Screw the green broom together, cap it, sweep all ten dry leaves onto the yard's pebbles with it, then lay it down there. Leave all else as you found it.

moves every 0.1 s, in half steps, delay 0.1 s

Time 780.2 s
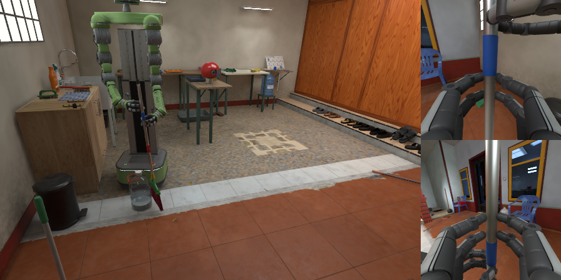C523 R380609658583497445445505417018t519484644i518519646m482518645r482482646e292577752 L384640659469503405405502531015t519513646i518483647m482483646r482513645e385580767

Rt500494502i500507500m500508501r500496501 Li500540474m500539476r500469484
Rt500497501i500501500m500502501r500498500
hold
Rm500498500r500499500
hold
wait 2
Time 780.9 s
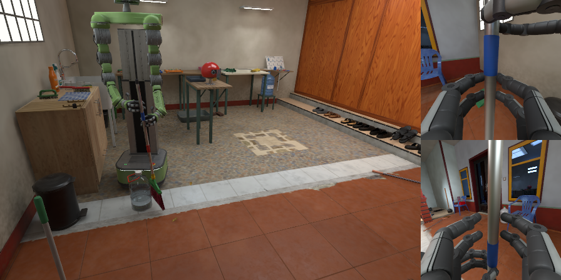C523 R381610658583497445445505417033t519476646i518525646m482525646r482476646e292577752 L384640659468504405405503532015t519514647i518484646m482484646r482514646e385580767

hold
hold
R500498503
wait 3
B498503501
B492511504
B483524508
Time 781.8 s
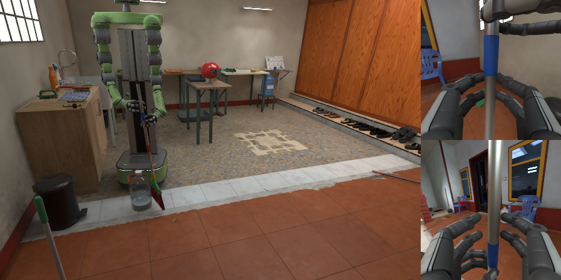C523 R381610659583497445445505416033t519476646i518525646m482525646r482476646e293577752 L384640659468504405405503532015t519514647i518484646m482484646r482514646e386580767

R505498506 B475536512
B468544516
Lt499475487i500539475m500537477r500466481 B464549518
B463551518
B465549517
